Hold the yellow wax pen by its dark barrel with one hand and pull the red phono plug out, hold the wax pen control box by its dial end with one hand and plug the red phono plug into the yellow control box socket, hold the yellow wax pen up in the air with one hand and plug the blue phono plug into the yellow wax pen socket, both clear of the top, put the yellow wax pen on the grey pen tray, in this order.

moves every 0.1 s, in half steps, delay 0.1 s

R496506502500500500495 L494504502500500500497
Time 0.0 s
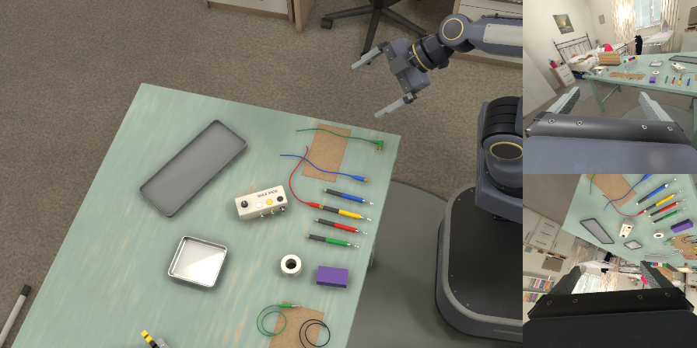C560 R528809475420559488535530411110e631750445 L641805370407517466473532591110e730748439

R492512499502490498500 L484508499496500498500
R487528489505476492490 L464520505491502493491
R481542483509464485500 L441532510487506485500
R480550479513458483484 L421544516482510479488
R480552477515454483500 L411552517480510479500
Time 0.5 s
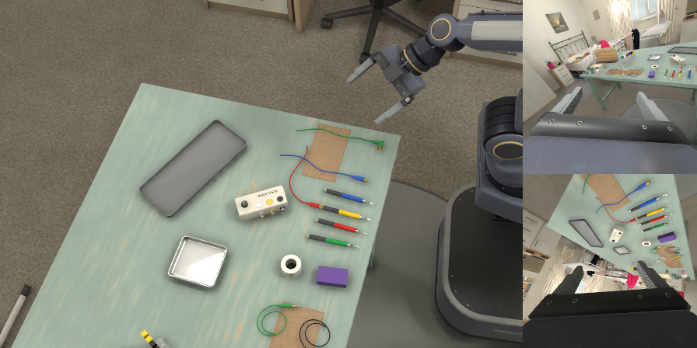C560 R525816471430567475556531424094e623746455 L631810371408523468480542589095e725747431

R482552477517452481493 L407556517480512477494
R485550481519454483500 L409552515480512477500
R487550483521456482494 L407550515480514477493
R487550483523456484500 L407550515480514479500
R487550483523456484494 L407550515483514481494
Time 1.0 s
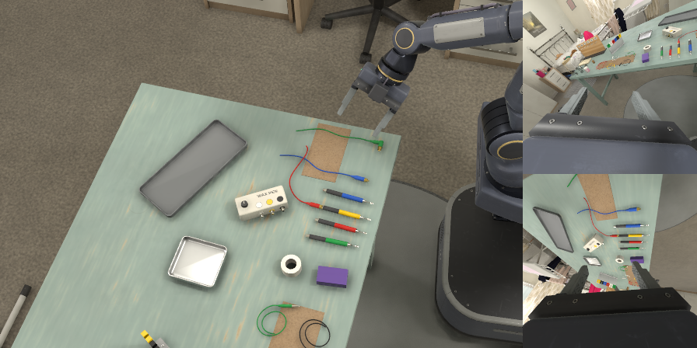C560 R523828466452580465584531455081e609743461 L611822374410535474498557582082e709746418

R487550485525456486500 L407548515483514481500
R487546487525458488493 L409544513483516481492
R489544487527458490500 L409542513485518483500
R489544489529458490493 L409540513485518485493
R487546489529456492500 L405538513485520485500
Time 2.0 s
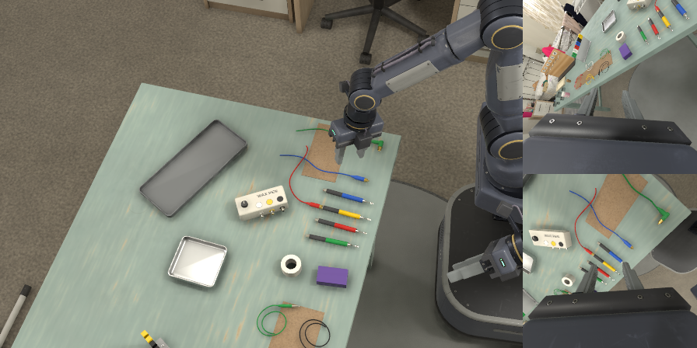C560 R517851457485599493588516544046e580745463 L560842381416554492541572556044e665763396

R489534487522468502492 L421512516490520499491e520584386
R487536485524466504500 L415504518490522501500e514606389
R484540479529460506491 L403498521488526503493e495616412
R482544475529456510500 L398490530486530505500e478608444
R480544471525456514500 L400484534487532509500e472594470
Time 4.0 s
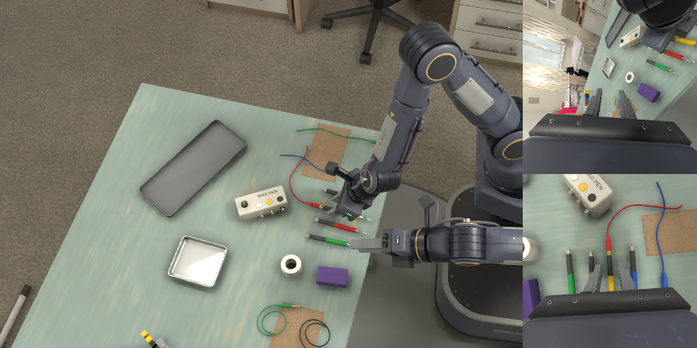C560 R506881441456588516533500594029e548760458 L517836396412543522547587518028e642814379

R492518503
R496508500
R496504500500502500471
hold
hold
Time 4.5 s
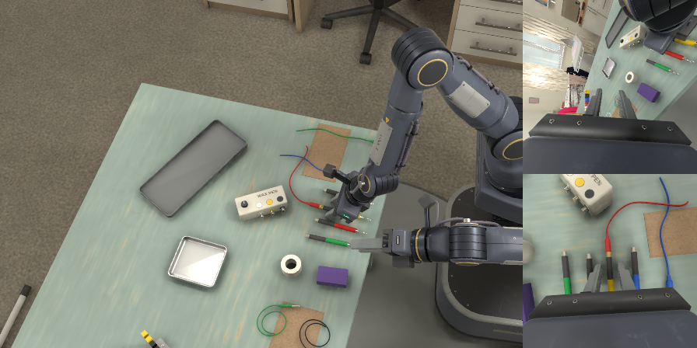C560 R506883442456588516534500594029e546762457 L517836396412543522547587518028e642814379

hold
hold
hold
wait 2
R498480500500498498500
R496458498500496498500
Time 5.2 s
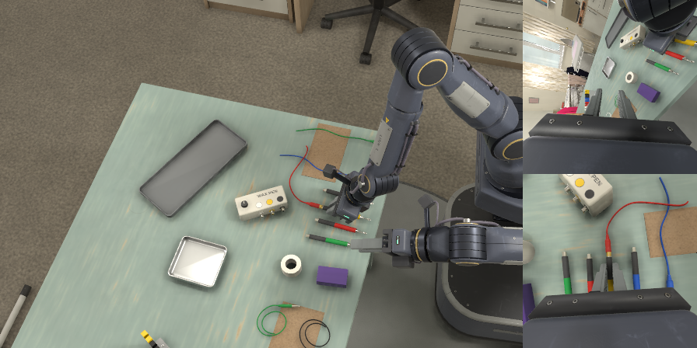C560 R506883442456588516534500594010e546762457 L517836396412543522547587518028e642814379

R491444489504482496500
R484444477509466491500
R482446469513454489500
R482454469511452489500
R484458471509450489500
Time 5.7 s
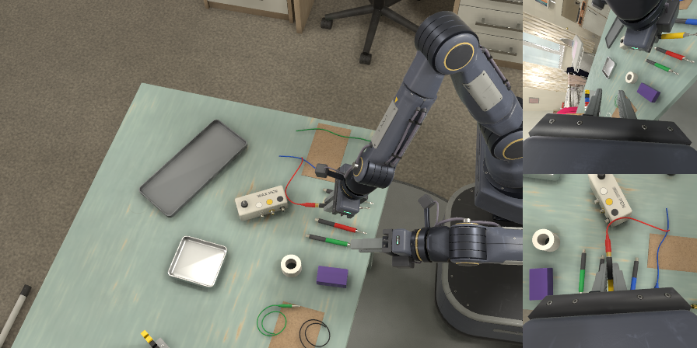C560 R503868436457590511509492599010e556754460 L517836396412543522547587518028e642814379

R486460473509450489500
R490462475507450491500
R490464477505450492500
R492466477506448494500
R494468476504448494500
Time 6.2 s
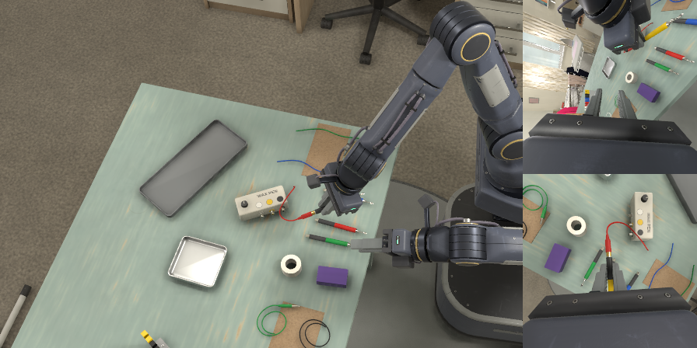C560 R501857429463593498461486591010e564750462 L517836396412543522547587518028e642814379

R494468478502450496500
R497472480500450496500
R497474480500448498500
R499476480498446498500
R499478480496448500500
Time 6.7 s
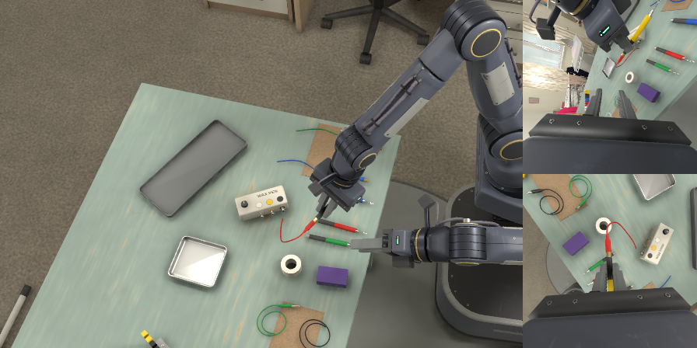C560 R501850423469594485428487568010e568749462 L517836396412543522547587518028e642814379

R499480480496450500500
R499480480496450502500
R501484482494448504500
R501486482492448505500 L490502503
R500488480492450507500 L486504505
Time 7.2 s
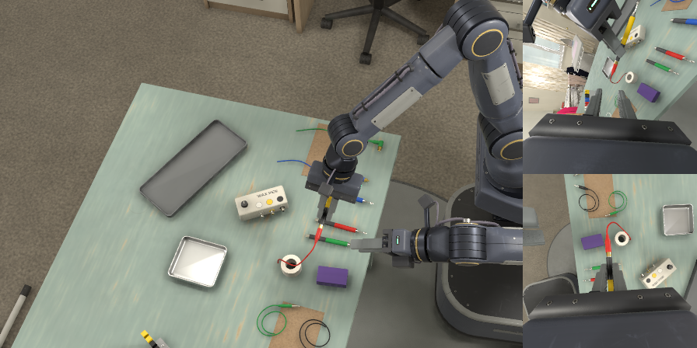C560 R502845418477592469405487529010e569748462 L517836396412543522547587518028e642814379

R500490480490450507500 L482508507
R500492480491450509500 L481510507498500500500
R499496480491450509500 L478508506
R498496478491450511500 L478508506
R499498482491456511500 L480506505
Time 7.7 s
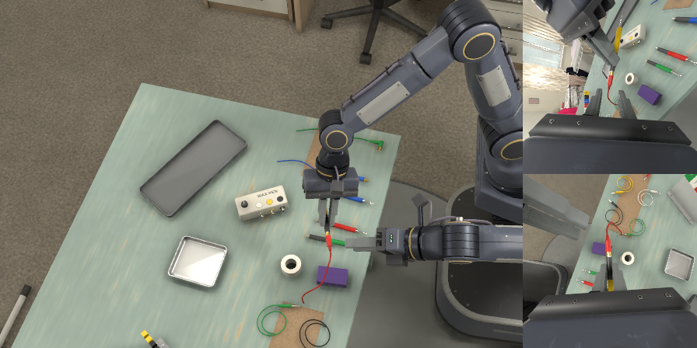C560 R503842411490587453404480483010e565750462 L514838398412543521547587517028e638816382

R499498486491464509500 L484504505
R497500492494478506500 L488502503
hold
R498502500
hold
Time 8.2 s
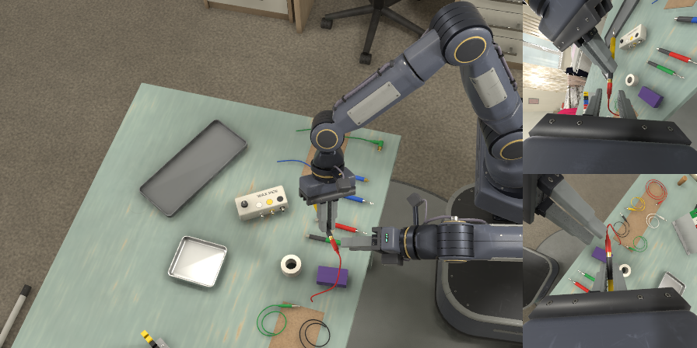C560 R503841409494585448409474467010e563751462 L512839398412543521547587517028e637817383

hold
hold
R496504502 L490500501
R494504504
R494504504 L490502501
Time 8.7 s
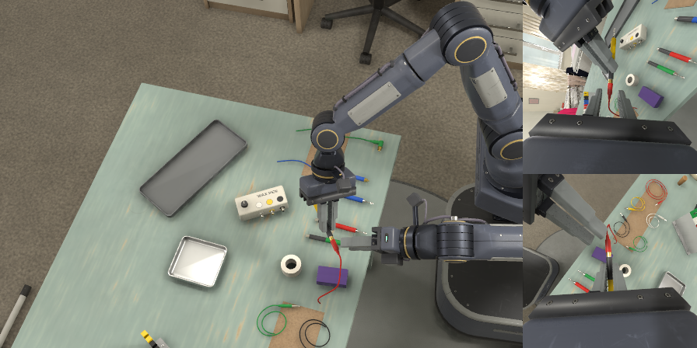C560 R503842409494585448409474467010e562751462 L512839398412543521547587517028e637817383

hold
hold
hold
hold
hold
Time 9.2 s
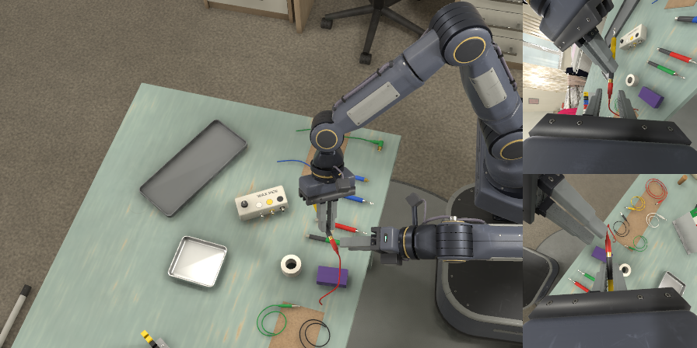C560 R503842409494585448409474468010e562751462 L512839398412543521547587517028e637817383

hold
hold
hold
hold
hold
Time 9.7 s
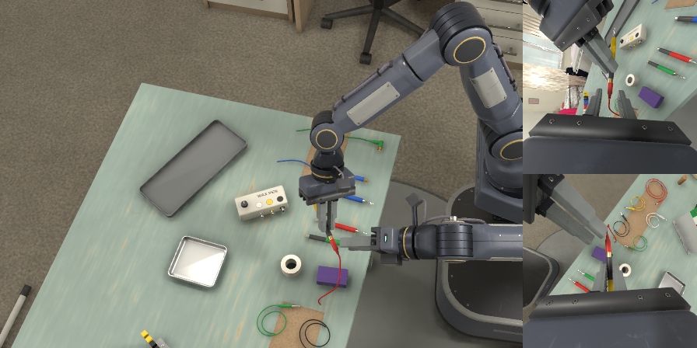C560 R503842409494585448409474468010e562751462 L512839398412543521547587517028e637817383

hold
L476508504502502500500
L459516509502502500495
L453520512502502500500
L459514509
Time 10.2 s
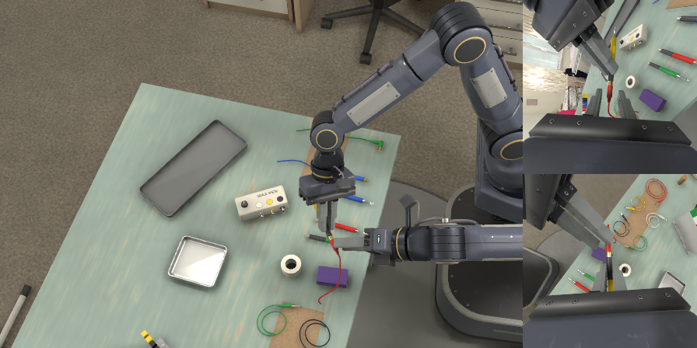C560 R503842409494585448409474468010e562751462 L508841400413543523547586517028e633820387

L472506502
L482502499
hold
L490500501500500500476
hold
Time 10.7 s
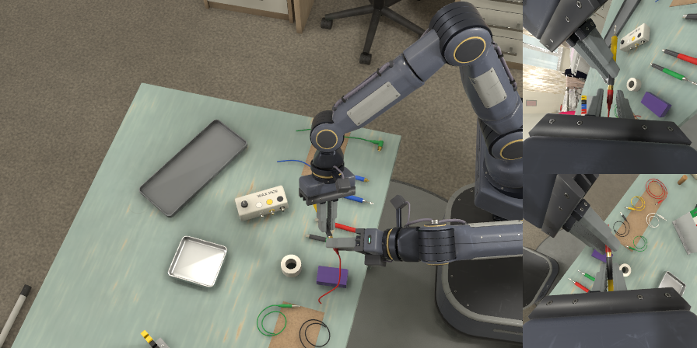C560 R503842409494585448409474468010e562751462 L504843400413543523547586518016e629823392

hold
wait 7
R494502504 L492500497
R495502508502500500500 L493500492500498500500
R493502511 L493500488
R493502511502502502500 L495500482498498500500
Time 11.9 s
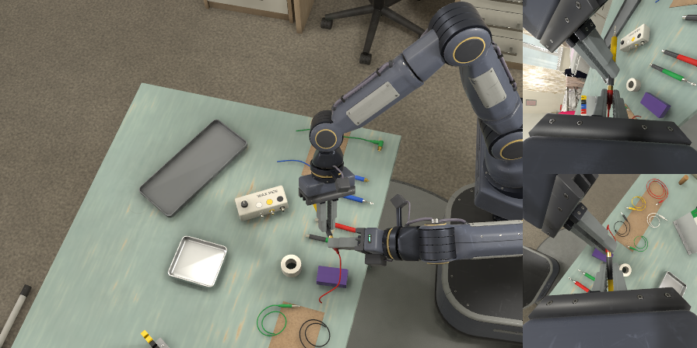C560 R503842410495585448409475467010e562751462 L504843401413543523547586518009e629823392

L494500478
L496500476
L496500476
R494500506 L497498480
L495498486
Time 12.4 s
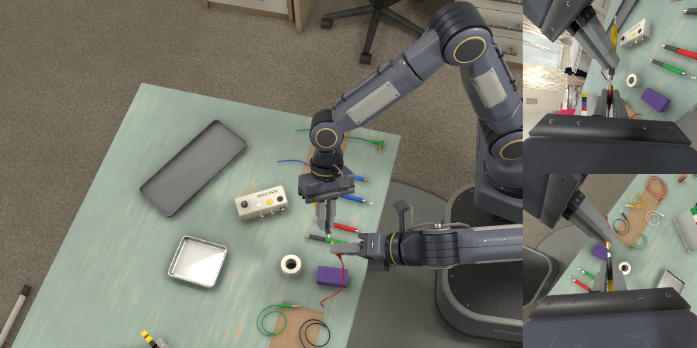C560 R502842411494586449409474468010e562751462 L506843397412543522547586518009e630823390

L495500484
hold
hold
hold
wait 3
R498504502504516496500
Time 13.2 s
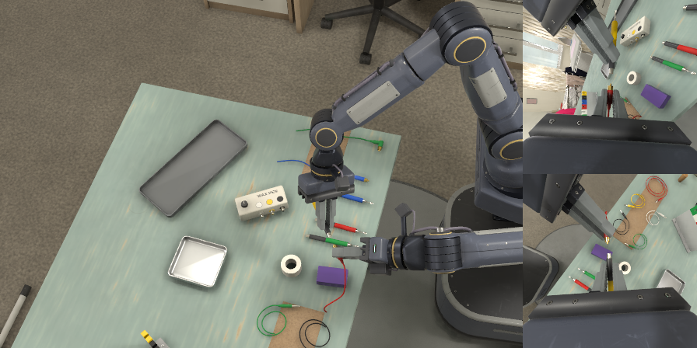C560 R502842411494586449409474468010e562751462 L506843395413543522547586518009e631823389

R498508502505532492500
R500508500507542489500
R500510504509546489500
R500512506509550491500
R503514510507552491500
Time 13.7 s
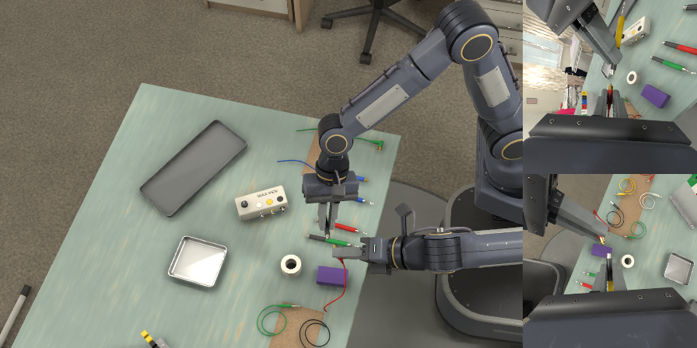C560 R503844411485590458402482497010e566750462 L506843395413543522547586518009e631823389

R503514512507550491500
R505516514508552493500
R505518516506550496500
R507522519506552496500
R508522523504552496500
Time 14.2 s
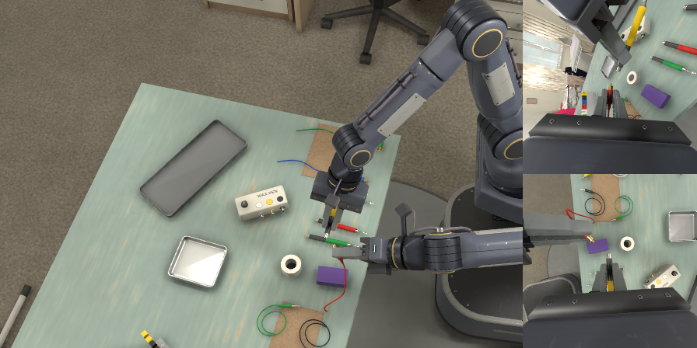C560 R504847413475593471407486535010e568749462 L506843395413543522547586518009e631823389

R508522525504552498500
R508524527502552500500
R508528529502554502500
R508528529500552502500
R508530531498552504500
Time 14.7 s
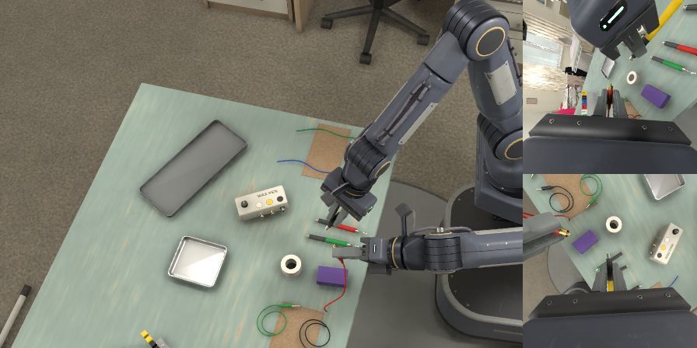C560 R507854420466593490437485576010e568749462 L506843395413543522547586518009e631823389

R509532533498554504500
R509534535496552506500
R507536536494552506500
R507538536493552509500
R507540536491552511500e500502506
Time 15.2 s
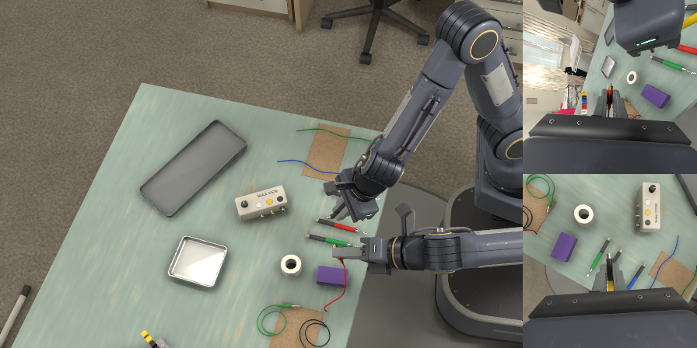C560 R510862429460591505478485596010e564750460 L506843395413543522547586518009e631823389

R507542536489552511500e495504508
R505544536489550511500
R504546530487546513500
R504552528487542511500
R502552522491532509500
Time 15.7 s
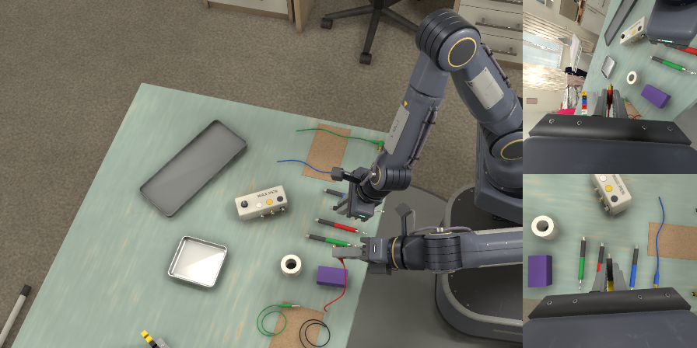C560 R512872436455588514519494598010e556755460 L506843395413543522547586518009e631823389

R499550512494518504500
R498542504496508502518
R498526500
hold
hold
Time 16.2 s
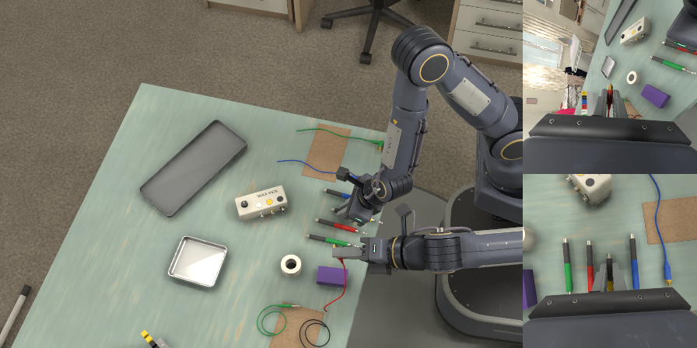C560 R512883439454587517534500594010e546762459 L506843395413543522547586518009e631823389

hold
hold
hold
hold
hold
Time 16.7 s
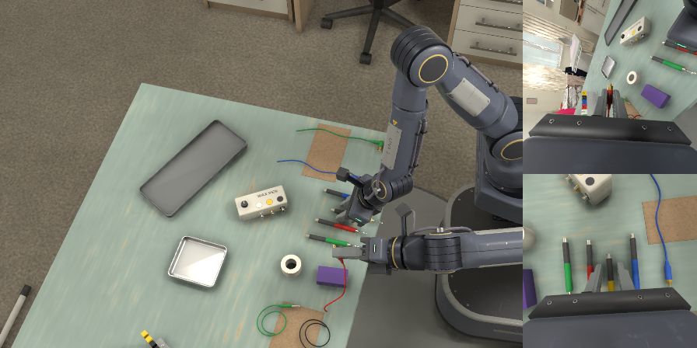C560 R512883439454587517534500594028e546762459 L506843395413543522547586518009e631823389

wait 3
R502482500
R506458498500498500503
R498436496500494500500
R480430500500490498510
R446448504500484496500
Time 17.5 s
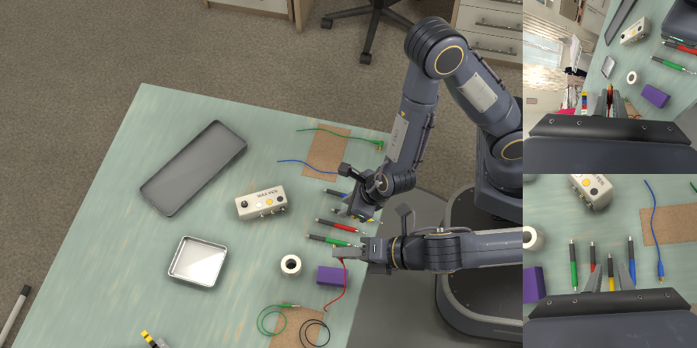C560 R512872439453587515531500595033e558754461 L506843395412543522547586518009e631823389

R414474508500476496507
R397492512498472496500
R395494514498470498507
R395496514500470498500
R395502514500470498507e484514523
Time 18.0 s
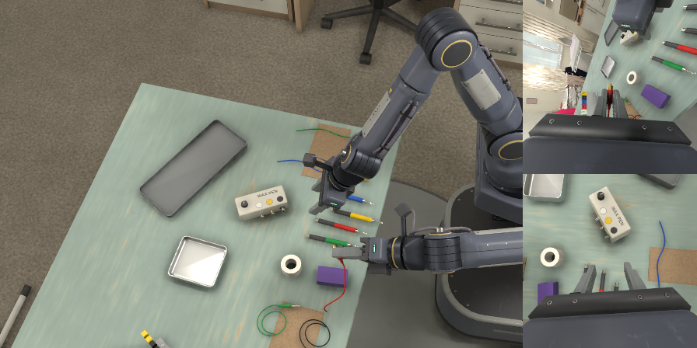C560 R493867440453588506513500599052e556755462 L506843395413543522547586518009e631823389

R395506514500470496500e477520536
R395510516500470498507e473526542
R399512514500470498500
R401516513502472498504
R417516512500476498500
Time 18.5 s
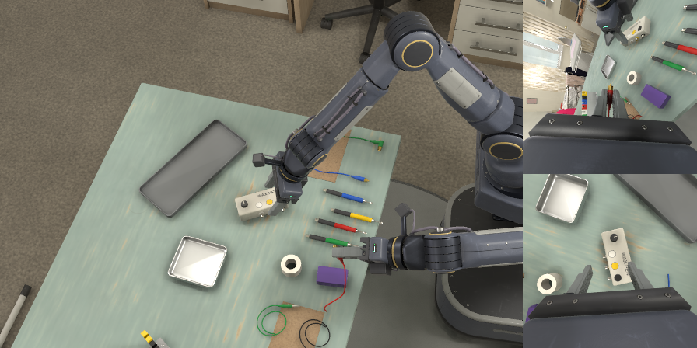C560 R465869443457590493485500599070e539771475 L506843395413543522547586518009e631823389

R436514509500482500500
R464506507
R484502501
hold
hold
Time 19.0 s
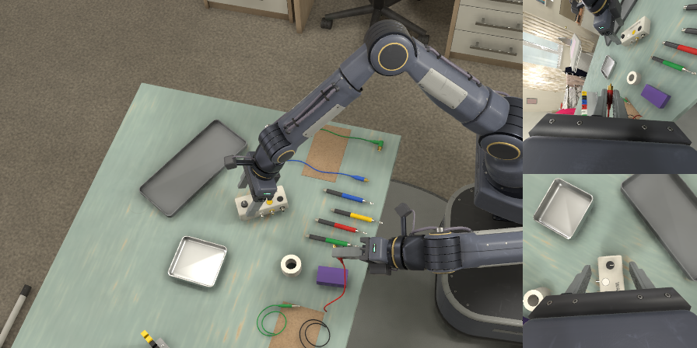C560 R454870444458590489474500597070e534778478 L506843395412543522547586518009e631823389

R490518503
R486532501
R484542499
R484538499
R486540499500498500500
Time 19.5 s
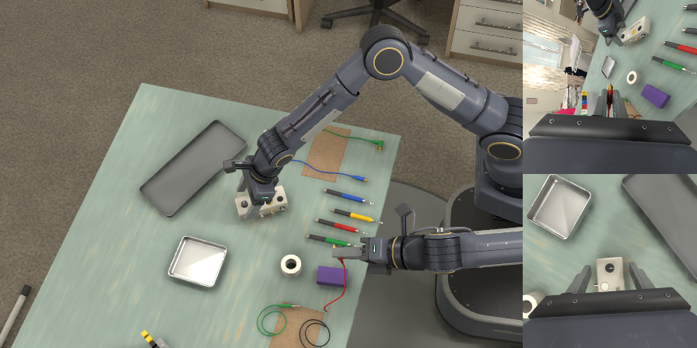C560 R452875444458590489475500597070e531781477 L506843395413543522547586518009e631823389

R486534499
R490522499
hold
hold
R496502502500500500460
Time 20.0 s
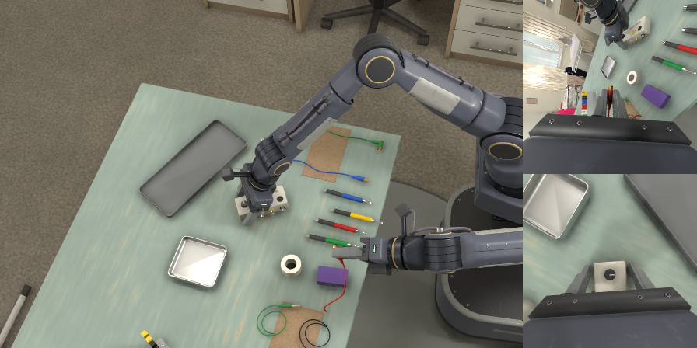C560 R451882443458590489474500597070e528786477 L506843395413543522547586518009e631823389

R496502502500500500460
R494502502500500500460
hold
R496504500500500500460
R496504500500500500460
R496504500498500500490
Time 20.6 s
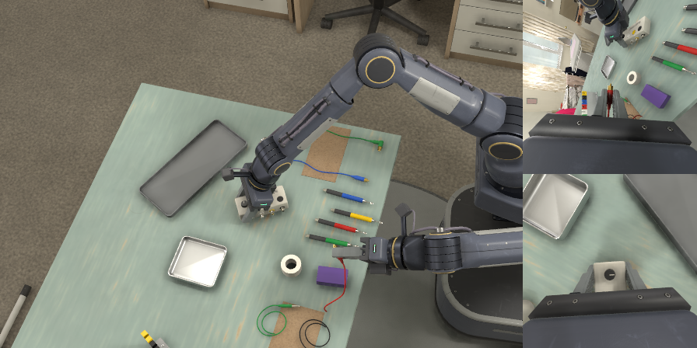C560 R451882443458590489474500597052e528786477 L506843395413543522547586518009e631823389

R496504502498500500490
R496504502500500500490
hold
hold
hold
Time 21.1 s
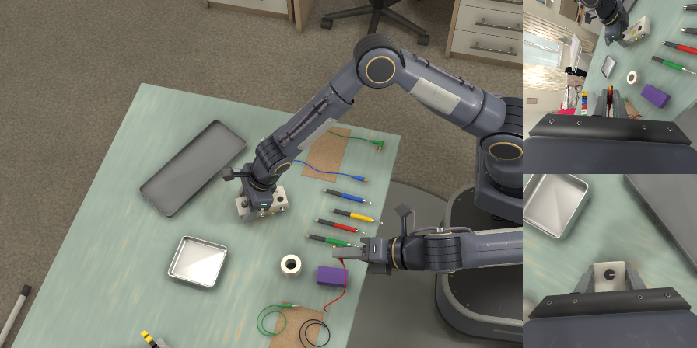C560 R451882443458590489474500597052e528786477 L506843395413543522547586518009e631823389

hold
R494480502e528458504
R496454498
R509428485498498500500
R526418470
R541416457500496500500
